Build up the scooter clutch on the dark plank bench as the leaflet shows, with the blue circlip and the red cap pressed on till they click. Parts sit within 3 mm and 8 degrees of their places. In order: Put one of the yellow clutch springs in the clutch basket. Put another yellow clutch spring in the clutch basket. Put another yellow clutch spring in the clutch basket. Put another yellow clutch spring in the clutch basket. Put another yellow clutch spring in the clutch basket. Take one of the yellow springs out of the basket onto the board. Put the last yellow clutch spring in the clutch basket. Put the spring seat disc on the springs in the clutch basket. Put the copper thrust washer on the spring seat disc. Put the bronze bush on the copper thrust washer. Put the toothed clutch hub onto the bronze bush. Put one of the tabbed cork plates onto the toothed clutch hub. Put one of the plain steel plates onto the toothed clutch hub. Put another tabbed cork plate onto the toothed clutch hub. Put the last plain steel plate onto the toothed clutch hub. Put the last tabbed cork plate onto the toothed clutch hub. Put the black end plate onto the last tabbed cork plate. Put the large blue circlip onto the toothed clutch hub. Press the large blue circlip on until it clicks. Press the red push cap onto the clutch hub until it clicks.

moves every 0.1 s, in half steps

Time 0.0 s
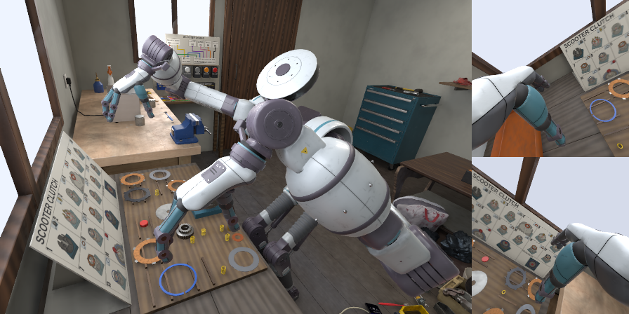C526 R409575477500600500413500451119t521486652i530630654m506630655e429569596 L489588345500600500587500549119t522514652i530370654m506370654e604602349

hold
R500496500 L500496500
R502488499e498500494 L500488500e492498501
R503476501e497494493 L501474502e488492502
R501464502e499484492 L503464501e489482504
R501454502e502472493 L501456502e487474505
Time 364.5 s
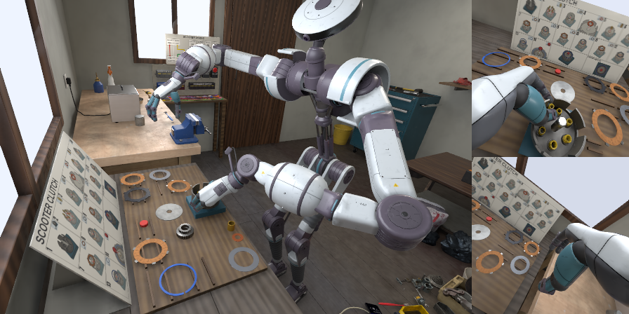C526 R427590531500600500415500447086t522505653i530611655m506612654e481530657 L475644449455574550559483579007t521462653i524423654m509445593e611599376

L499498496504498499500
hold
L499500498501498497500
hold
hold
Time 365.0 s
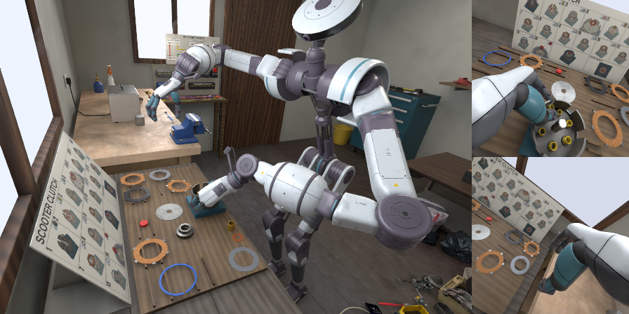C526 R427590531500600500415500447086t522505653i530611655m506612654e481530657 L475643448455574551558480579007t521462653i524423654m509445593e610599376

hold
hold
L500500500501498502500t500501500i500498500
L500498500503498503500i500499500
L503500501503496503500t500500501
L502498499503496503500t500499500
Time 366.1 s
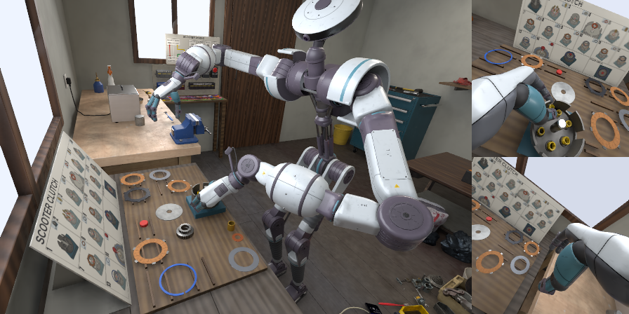C526 R427590531500600500415500447086t522505653i530611655m506612654e481530657 L475643448453571552556480580005t521460653i524423654m509446592e612600377

Lm500500496
Lt500502500i500500501m500500501
Li500499500m500500503
Lt500503500i500499500
Lt500501500
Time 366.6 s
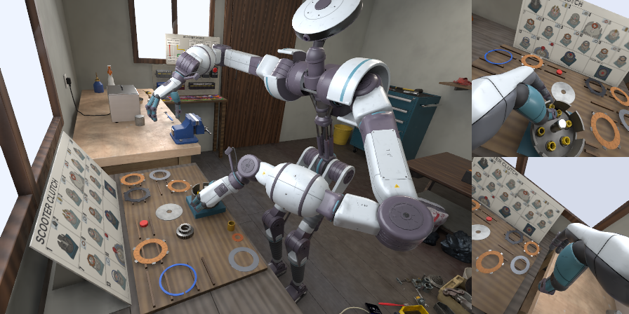C526 R427590531500600500415500447086t522505653i530611655m506612654e481530657 L475643448453571551556480580006t521461653i524423655m509446592e612600377

hold
Lt500499500
Lt500496500i500504500
Lt500495500
Li501505500
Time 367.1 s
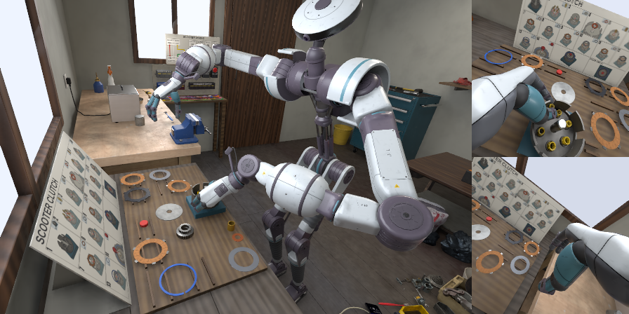C526 R427590531500600500415500447086t522505653i530611655m506612654e481530657 L475643448453571551556480580002t522459653i524426655m509446593e612600377

Lt500501500i501505500
L500500500t500499500i500501500
Lt500494498i500504498m500500498
Lt501492498m500501496
Li501505498
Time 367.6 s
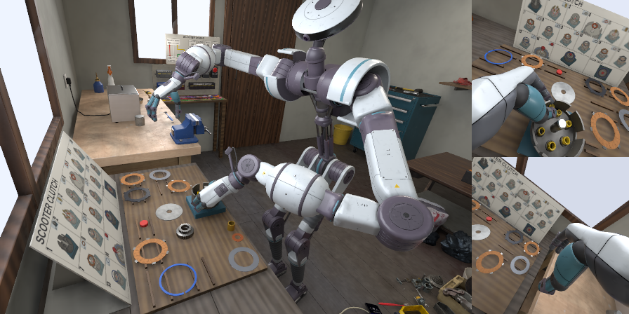C526 R427590531500600500415500447086t522505653i530611655m506612654e481530657 L475643448453571552556480580000t521457653i524428655m509446591e612600377

Lm500500496
L500500500i501506499m500500496
Lm500500496
L501500502m500500496
hold
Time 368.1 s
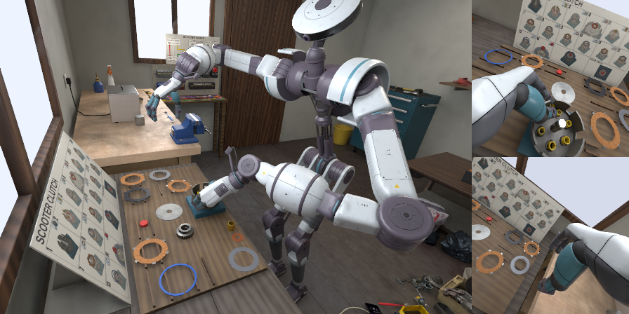C526 R427590531500600500415500447086t522505653i530611655m506612654e481530657 L475643448452571551556480580000t522457653i524428655m509446584e612600377

Lm500499497
hold
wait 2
L500500500
L502498499
L502496499e498492494
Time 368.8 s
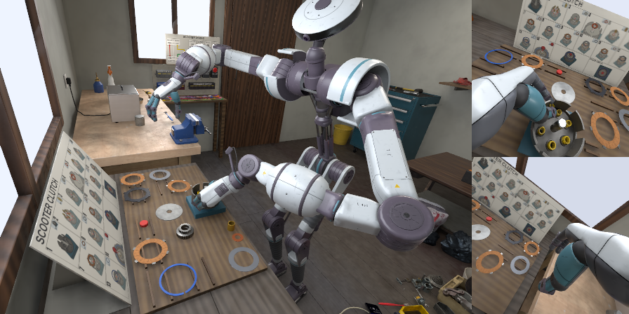C526 R427590531500600500415500447086t522505653i530611655m506612654e481530657 L476643448452571551556480580000t522457653i524428655m509445581e612600377

L499494498
L499492498
L499492498
L499492498
L500490500
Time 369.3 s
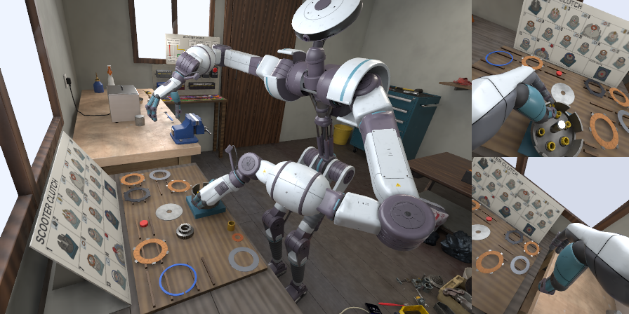C526 R427590531500600500415500447086t522505653i530611655m506612654e481530657 L476641448452571551556480580000t521457653i524428655m509445581e612598376

L500490500
L500490500
hold
hold
hold
L500492500
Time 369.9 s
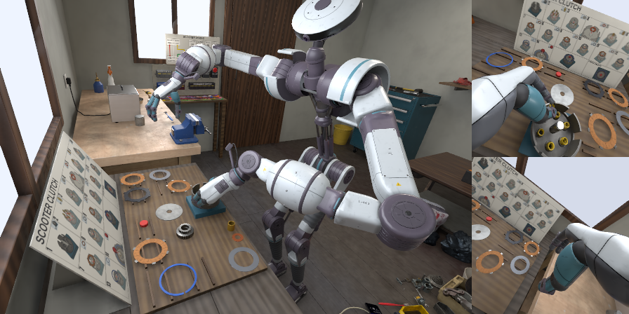C526 R427590531500600500415500447086t522505653i530611655m506612654e481530657 L476639448453571551556480580000t521457653i524428655m509445581e612598376

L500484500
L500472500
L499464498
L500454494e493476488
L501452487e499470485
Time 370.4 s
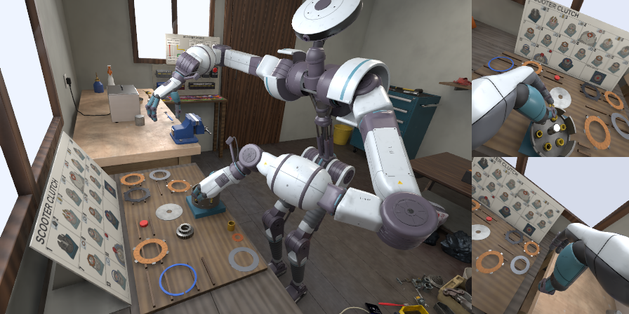C526 R427590531500600500415500447086t522505653i530611655m506612654e481530657 L475632447452571551556480580000t521457653i524428655m509445581e611595374

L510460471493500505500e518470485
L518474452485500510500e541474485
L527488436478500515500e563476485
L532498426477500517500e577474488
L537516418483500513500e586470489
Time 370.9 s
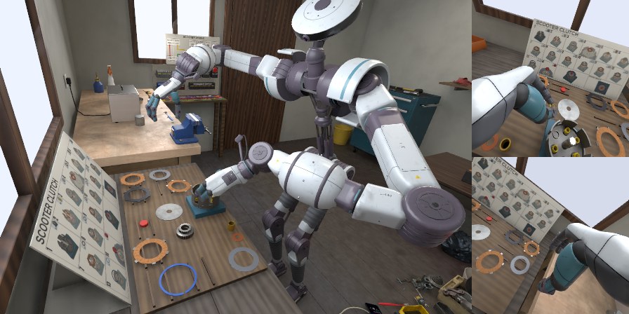C526 R427590531500600500415500447086t522505653i530611655m506612654e481531657 L479626436447573543557494582000t521457653i524428655m509445581e622588370

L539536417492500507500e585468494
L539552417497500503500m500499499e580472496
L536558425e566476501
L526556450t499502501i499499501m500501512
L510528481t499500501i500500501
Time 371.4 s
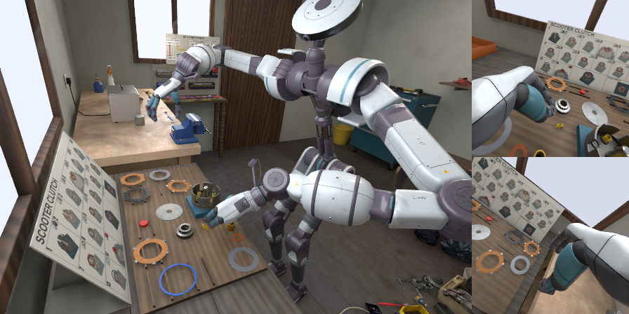C526 R428590531500600500415500447086t522505653i530611655m506612654e481530657 L489637415443573539558502582000t522452652i525432654m509445583e639582370

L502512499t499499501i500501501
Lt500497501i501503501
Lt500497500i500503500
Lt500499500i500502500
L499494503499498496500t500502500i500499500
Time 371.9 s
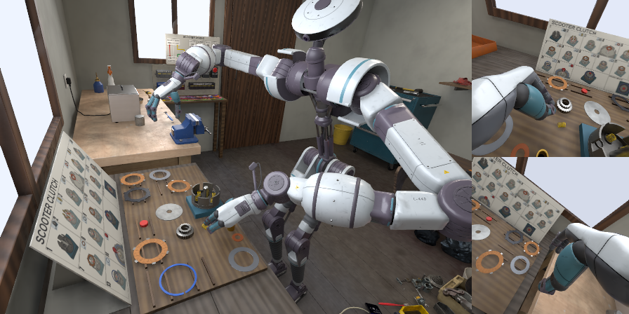C526 R427590531500600500415500447086t522505653i530611655m506612654e481530657 L489639415443573539558501582000t521451653i525433656m509446593e640582370

L495484508494498489500t500507500i499493500
L489470517489496481500t500511500i498485501
L486462520483494472500t500510500i498485500
L484456525482492468500t500506500
L485454527480492465500e393496493
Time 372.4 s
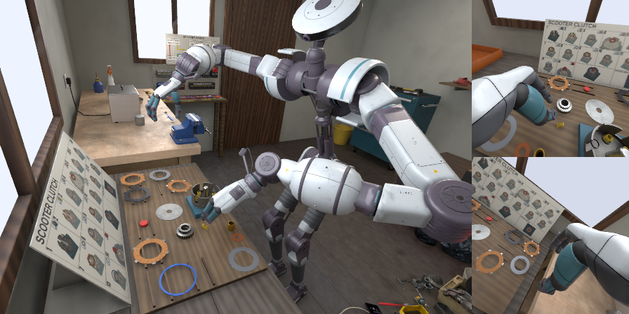C526 R427590531500600500415500447086t522505653i530611655m506612654e481530657 L487632419455585529554500584009t521463653i523421655m509446593e627582368

L483454528480492465500e382492497
L483452528478494465500
L483454528480494463500
L483454528480492463500
L483456528481492467500
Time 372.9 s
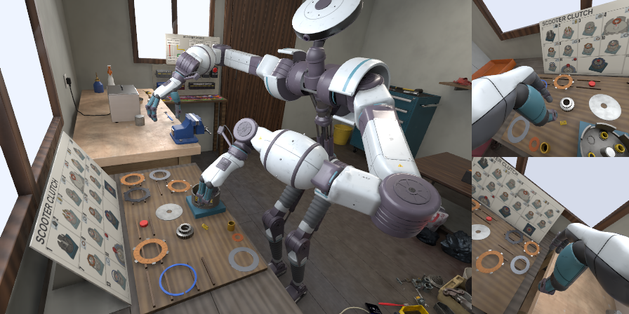C526 R428590531500600500415500447086t522505653i530611655m506612654e481530657 L485621425481598512548499587010t521463653i523420655m509446593e598580369

L484462525482494468500
L488470519484494474500e406472518
L492478514489496481500e431464511
L496486506494498489500e463472503
hold
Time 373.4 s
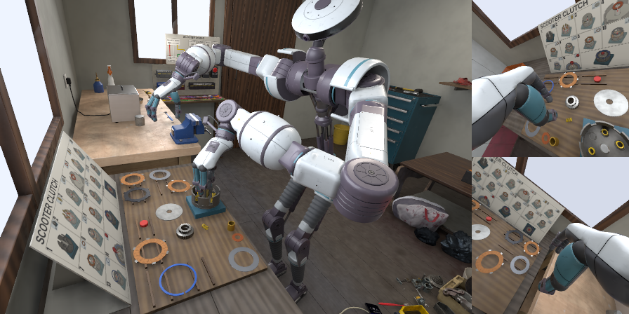C526 R427590531500600500415500447086t522505653i530611655m506612654e481530657 L483615429500600500545500589010t521463653i523420655m509446593e578574373

hold
hold
hold
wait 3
Lt500501500i500499500
Lt500508502i499490502
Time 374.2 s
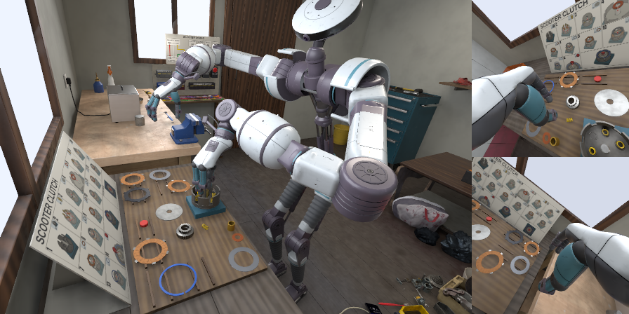C526 R427590531500600500415500447086t522505653i530611655m506612654e481530657 L483614429500600500545500589010t521463653i523420655m509446593e577574373

Lt499524503i498473502
Lt500538500i498462499
Lt501540497i500463496
Lt501528496
hold
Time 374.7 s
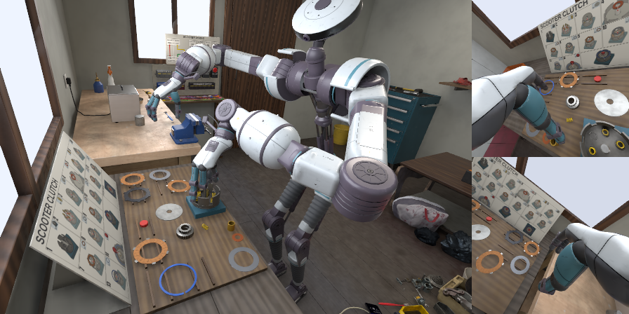C526 R427590531500600500415500447086t522505653i530611655m506612654e481530657 L483614429500600500545500589082t522512652i522372653m509446593e577574373

Li500497499
hold
L500502500t500499500i500508502
L501518502t500496501i500512502e501492497
L501538502t500493501i500513501e500484496
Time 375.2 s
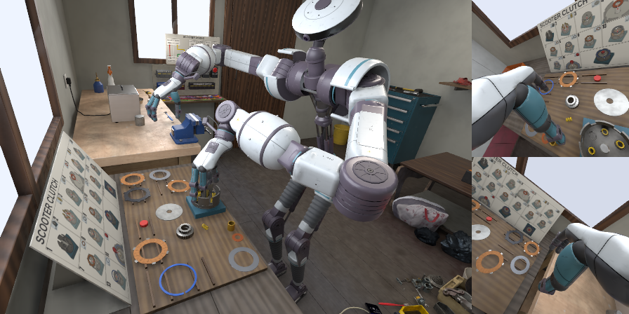C526 R427590531500600500415500447086t522505653i530611655m506612654e481530657 L483617429500600500545500589077t522511652i522381655m509446593e577573373

L502554499t500490501i500511500e505494496
L502562499t499489501i499510500e507514502
L503556501t499489500i499510500
L503538501t500489500i500510494
L501518502t500490500i501510488
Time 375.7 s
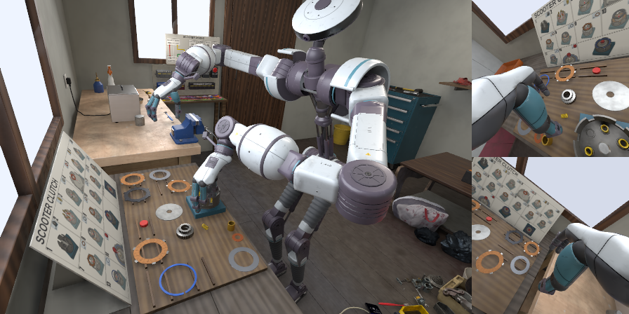C526 R427590531500600500415500447086t522505653i530611655m506612654e481530657 L484629429500600500545500589051t521494653i522399651m509446593e579575373

L501508502t501491498i503509484
Lt501490491i503509487
Lt502489485i502509493
Lt502491482i502510497
Lt501492488i501506499
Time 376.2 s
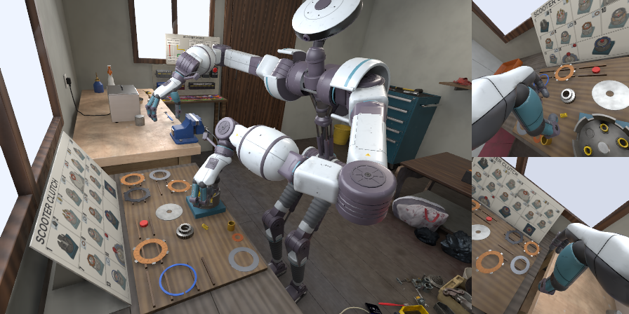C526 R427590531500600500415500447086t522505653i530611655m506612654e481530657 L484630429500600500545500589026t524477636i526415635m509446593e579576373

Lt500492495i500505500
Lt500490499i500504500
hold
Lt500497500
Lt500499499
Lt500498499
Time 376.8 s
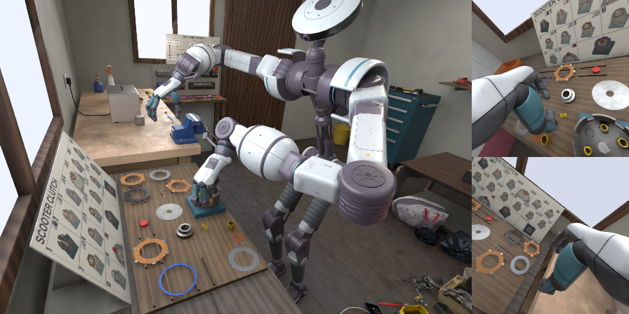C526 R427590531500600500415500447086t522505653i530611655m506612654e481530657 L484630429500600500545500589013t524466633i526419635m509446593e579576373

Lt500501500
L500514500t500499499i500503499m500500498
L499530498t500499500i500501500m499500500
L500554500i500501500e504520505
L499568498t500500501i500499501m500500501e507524506
